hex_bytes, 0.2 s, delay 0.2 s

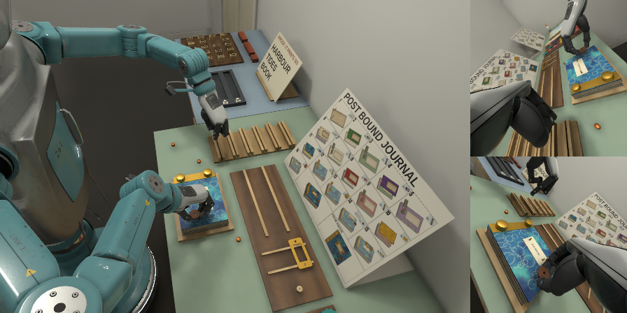R -100 712 440, 0 100 0, 83 0 56, 19, tips 15 30 124, 21 66 126, 4 62 125. L -54 675 688, 0 100 0, -67 0 74, 0, tips 21 -44 80, 18 -48 125, 6 -44 75. Base. Camera 781, 0 74 67, 100 -1 0

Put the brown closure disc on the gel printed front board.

7FE7F982D800800800F4D800800800800800800800800800800800800800800800FFF800800800800800800800800800800800800
